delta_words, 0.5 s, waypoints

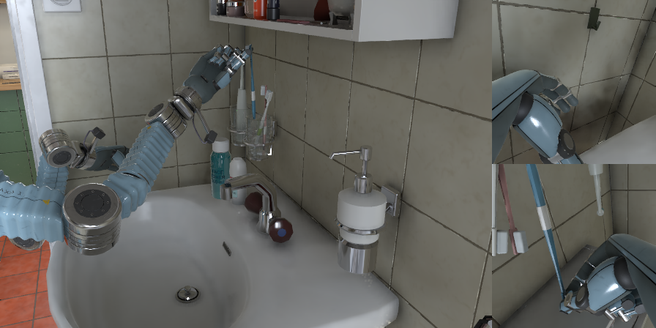R 0 112 1039, 72 -65 -25, 18 -17 97, 0, tips 18 75 126, 18 98 127, 7 65 80, -10 64 58, -22 62 52. L -278 442 1115, 72 69 -9, -7 -6 -100, 108, tips 16 -23 126, 25 -155 127, 7 -155 127, -11 -156 122, -28 -156 103. Camera 616, 0 35 94, 100 0 0

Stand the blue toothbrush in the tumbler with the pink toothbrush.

R left 1 down 51 away 28 tipnear 9 tipleft 1 open 1t497504499i501496499m501500497r500500500l501500499 L up 1 tipaway 0
